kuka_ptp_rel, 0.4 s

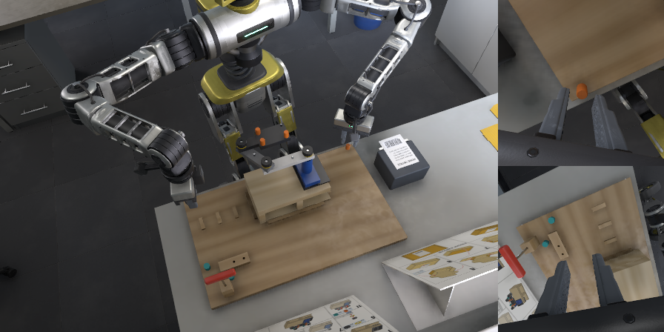R joints 121 66 -111 97 -77 96 139, 430 -366 301, 0 0 -100, -94 34 0, 28. L joints 83 46 -110 114 74 -69 20, 372 174 61, 1 -1 -100, -78 -62 0, 28. Torso joints 439. Base. Camera 914 -377 1109, -51 18 -84, 48 87 -10

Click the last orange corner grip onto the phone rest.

R: PTP_REL {A1 0.02, A2 0.02, A3 0.01, A4 0.05, A5 0.00, A6 0.01, A7 0.03}
L: PTP_REL {A1 -2.93, A2 -1.61, A3 -0.80, A4 -2.81, A5 -2.05, A6 1.89, A7 0.31}
